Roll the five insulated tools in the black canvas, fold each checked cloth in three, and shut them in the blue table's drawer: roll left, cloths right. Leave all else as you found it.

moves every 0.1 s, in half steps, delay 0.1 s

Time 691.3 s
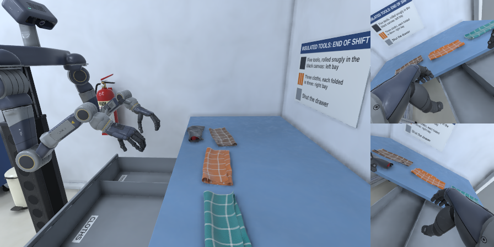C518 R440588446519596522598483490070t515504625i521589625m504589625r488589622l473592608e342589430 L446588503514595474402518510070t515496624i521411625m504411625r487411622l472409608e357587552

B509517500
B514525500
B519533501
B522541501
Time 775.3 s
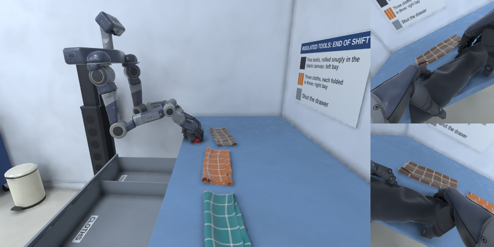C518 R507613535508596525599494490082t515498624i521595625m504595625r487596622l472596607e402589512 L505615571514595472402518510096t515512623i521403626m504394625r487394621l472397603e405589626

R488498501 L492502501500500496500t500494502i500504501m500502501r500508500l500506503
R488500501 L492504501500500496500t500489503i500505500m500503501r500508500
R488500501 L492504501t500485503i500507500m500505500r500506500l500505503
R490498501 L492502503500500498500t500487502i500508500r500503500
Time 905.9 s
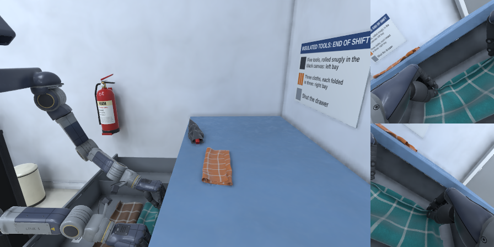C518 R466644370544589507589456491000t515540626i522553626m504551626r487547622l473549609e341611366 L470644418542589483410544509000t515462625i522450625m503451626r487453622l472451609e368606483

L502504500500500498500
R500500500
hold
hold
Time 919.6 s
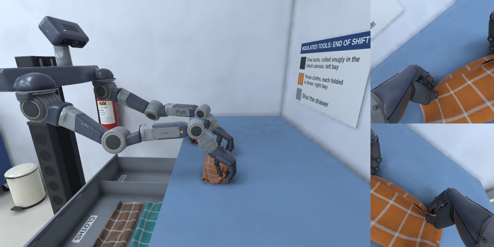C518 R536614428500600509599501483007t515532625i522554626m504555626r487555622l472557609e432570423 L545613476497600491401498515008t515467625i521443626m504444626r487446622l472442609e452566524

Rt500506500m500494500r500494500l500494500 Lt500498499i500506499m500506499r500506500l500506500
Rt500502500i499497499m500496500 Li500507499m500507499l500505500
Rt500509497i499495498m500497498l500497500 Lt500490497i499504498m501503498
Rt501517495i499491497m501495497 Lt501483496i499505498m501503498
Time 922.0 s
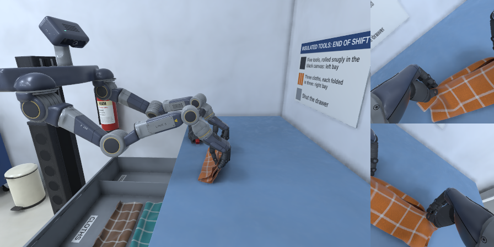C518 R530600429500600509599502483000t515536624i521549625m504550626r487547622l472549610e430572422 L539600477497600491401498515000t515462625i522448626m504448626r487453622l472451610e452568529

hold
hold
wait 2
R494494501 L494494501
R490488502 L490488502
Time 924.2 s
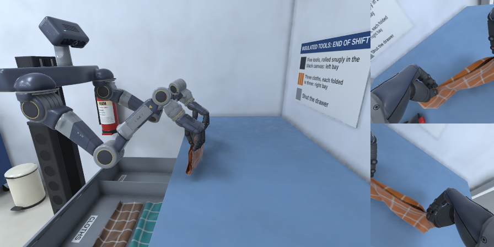C518 R506581431502600509598500482000t515536624i521549625m504550626r487547622l472549610e423583421 L515581479499600490402500517000t515462625i522448626m504448626r487453622l472451610e448574539

L492496499
hold
hold
hold
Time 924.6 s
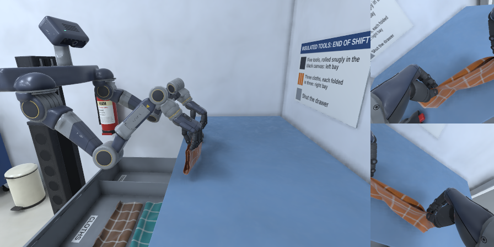C518 R504581431501600509598500482000t515536624i521549625m504550626r487547622l472549610e422584421 L513581480498600490402500517000t515462625i522448626m504448626r487453622l472451610e448574540

hold
hold
hold
L498500498
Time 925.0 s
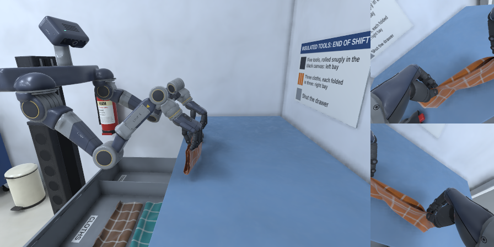C518 R504581431501600509598500482000t515536624i521549625m504550626r487547622l472549610e422584421 L513581479498600490402500518000t515462625i522448626m504448626r487453622l472451610e448574540

hold
hold
hold
B497498501
B487491503
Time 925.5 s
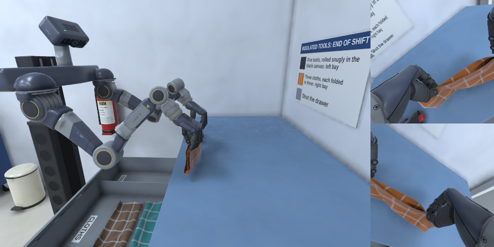C518 R504581431501600509598500482000t515536624i521549625m504550626r487547622l472549610e422584421 L513581479498600490402500517000t515462625i522448626m504448626r487453622l472451610e448574540

B475481505
B464473508
L486490492 B458469509
B457469509
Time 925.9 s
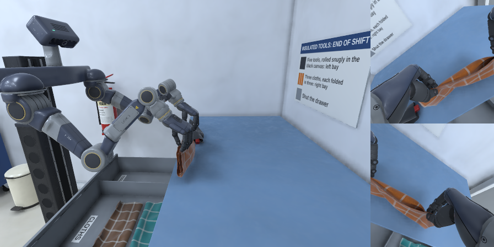C518 R492581428501600509599500484000t515536624i521549625m504550626r487547622l472549610e412584416 L499581476498600490401500516000t515462625i522448626m504448626r487453622l472451610e436574536

B462472509
B471478507
B483487504
B493494501
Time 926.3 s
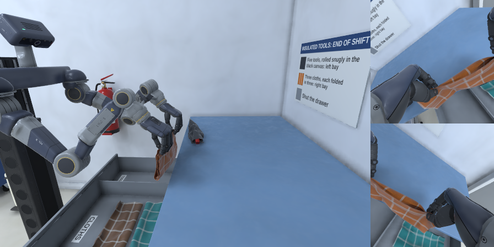C518 R475580422501600509599500486000t515536624i521549625m504550626r487547622l472549610e396583409 L482580470499600491401500513000t515462625i522448626m504448626r487453622l472451610e416574529

B496492501
B492481502
B486469503
B481459503
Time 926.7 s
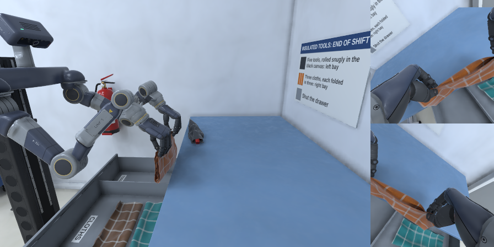C518 R474581419500600509599501487000t515536624i521549625m504550626r487547622l472549610e392583405 L480582467498599490401499513000t515462625i522448626m504448626r487453622l472451610e412574525

B477452503
B475446504
B474444504
B474444505
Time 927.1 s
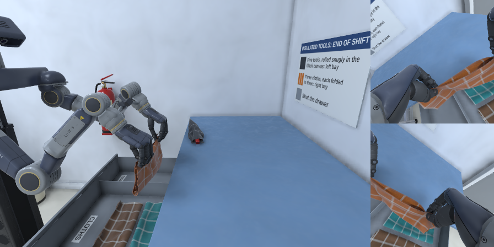C518 R459581399501600509599500488000t515536624i521549625m504550626r487547622l472549610e380584386 L465581447499600490401500512000t515462625i522448626m504448626r487453622l472451610e399574507

B475446505
B477450504
B480457503
B484465502
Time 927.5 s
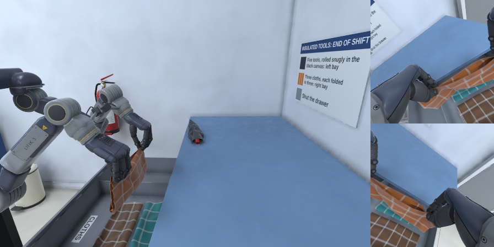C518 R447581379501600510599500489000t515536624i521549625m504550626r487547622l472549610e367584365 L452581427499600491401500510000t515462625i522448626m504448626r487453622l472451610e384574486

B489475502
B494487501
hold
hold
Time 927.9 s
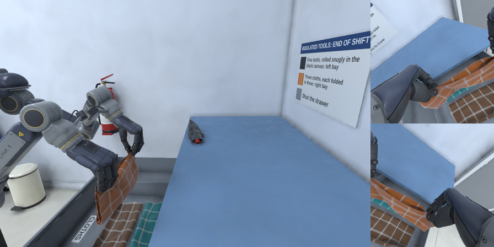C518 R442581370501600510599500490000t515536624i521549625m504550626r487547622l472549610e361583355 L447581419499600491400500510000t515462625i522448626m504448626r487453622l472451610e377574475

hold
hold
hold
hold
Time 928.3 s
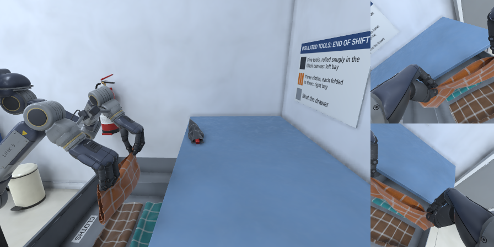C518 R442581372501600509599500490000t515536624i521549625m504550626r487547622l472549610e361584355 L447581420499600490400500510000t515462625i522448626m504448626r487453622l472451610e378574476

hold
hold
hold
hold
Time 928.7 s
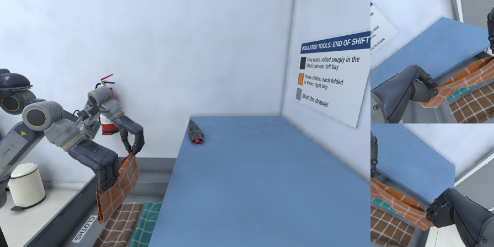C518 R442581371501600509599500490000t515536624i521549625m504550626r487547622l472549610e361584355 L447581420499600490400500510000t515462625i522448626m504448626r487453622l472451610e378574475

hold
hold
hold
hold
hold
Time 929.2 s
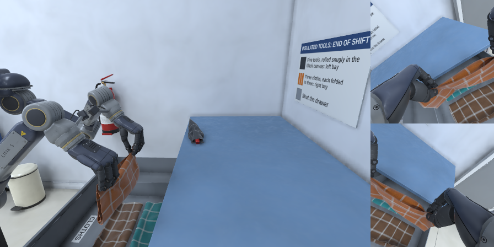C518 R442581371501600509599500490000t515536624i521549625m504550626r487547622l472549610e361584355 L447581420499600490400500510000t515462625i522448626m504448626r487453622l472451610e378574475

R490500501 L490500501
R482504502 L482502502
R472508503500500498500 L470506503500500498500
R462510504 L462512504
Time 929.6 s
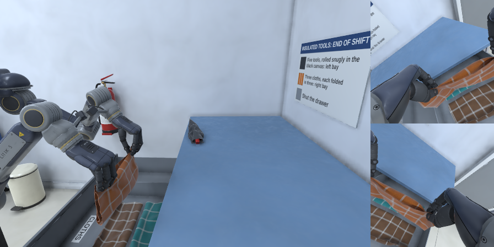C518 R440582372501600509599500490000t515536624i521549625m504550626r487547622l472549610e360585355 L445581420499600490400500510000t515462625i522448626m504448626r487453622l472451610e377575476

R454514505500500498500 L454516505500500498500
R448518505500500496500 L448518507500500498500
R446522505 L446522505500500498500
R448524505500500498500 L448522505500500496500
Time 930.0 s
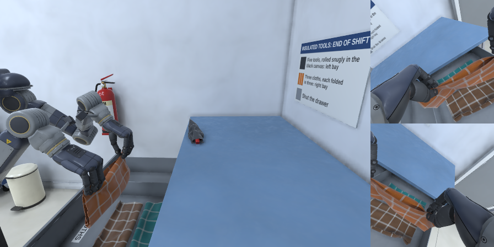C518 R430585373504600509599497490000t515536624i521549625m504550626r487547622l472549610e354592355 L435585421501599490401502510000t515462625i522448626m504448626r487453622l472451610e371582478

R450524505 L448524505
R452526505500500498500 L450526507500500498500e465530514
R452526505500498498500 L452528505
R452528505 L454528505
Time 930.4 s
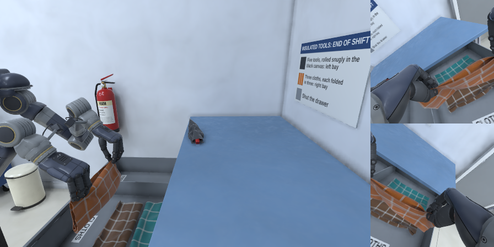C518 R419591374506599509599495490000t515536624i521549625m504550626r487547622l472549610e344599355 L424591423504599489401505510000t515461625i522447626m504448626r487453622l472451610e363590481

R454530505 L454528505
R456530504500500502500 L456530502
R458532504 L458534502502500502500
R460534504500500504500 L458536504502500504500
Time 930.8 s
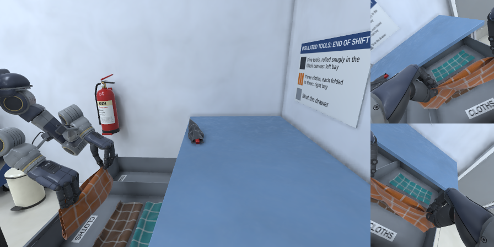C518 R410598375505599509599496490000t515536624i521549625m504550626r487547622l472549610e333605355 L414598423504599490401505510000t515461625i522447626m504448626r487453622l472451610e354597482

R460536504 L458536504500500504500
R458540504500500504500 L460538504500500504500
R460540504 L460540504
R462540502500500502500 L462540502500500502500
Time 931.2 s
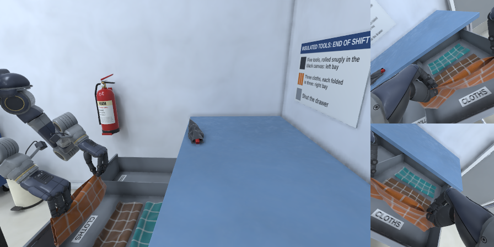C518 R401606376503600509600498490000t515536624i521549625m504550626r487547622l472549610e321609356 L406606424501600490400502510000t515461625i522447626m504448626r487453622l472451610e342604480

R468538503500500502500 L468538501500500502500
R474532503500500502500 L474532503
R480524502 L480522502500500502500
R486516499 L486514501
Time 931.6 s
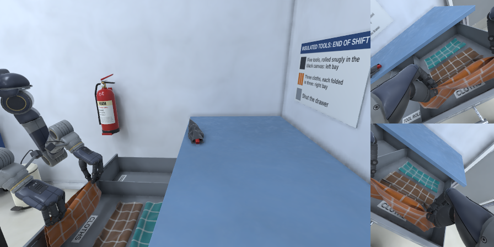C518 R394614377501600510600500490000t515536624i521549625m504550626r487547622l472549610e310611356 L399614425500600490400501510000t515461625i522447626m504448626r487453622l472451610e327609476

L492508501
R496502500
hold
hold
